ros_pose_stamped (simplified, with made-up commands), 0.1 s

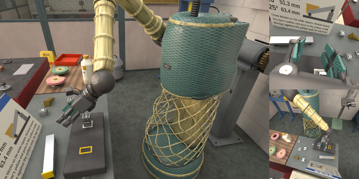R 818 115 146, 63 -33 -70, -46 -89 0, 56. Camera 835 693 598, -43 -73 -53, -87 50 2
pose: {position: {x: 0.8184, y: 0.1147, z: 0.1457}, orientation: {x: 0.895, y: -0.218, z: 0.378, w: 0.095}}
gripper: {position: 0.0563}

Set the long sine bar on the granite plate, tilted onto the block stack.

pose: {position: {x: 0.8327, y: 0.1184, z: 0.1425}, orientation: {x: 0.912, y: -0.103, z: 0.394, w: 0.045}}
